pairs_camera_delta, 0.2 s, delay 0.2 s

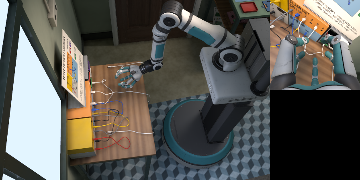R -93 -62 1658, -88 41 26, -5 -61 79, 65, tips 0 -41 146, 39 -13 146, 24 33 147, -24 33 146, -39 -12 146. Base. Camera 2360, 0 -50 -87

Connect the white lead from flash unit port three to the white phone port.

position x=+74 y=+21 z=+24 rotation rx=+38.1 ry=-10.1 rz=-16.5 grip=+1 thumb thumb_x=+0 thumb_y=+0 thumb_z=+0 index index_x=+0 index_y=+0 index_z=+0 middle middle_x=+0 middle_y=+0 middle_z=+0 ring ring_x=+0 ring_y=+0 ring_z=+0 little little_x=+0 little_y=+0 little_z=+0
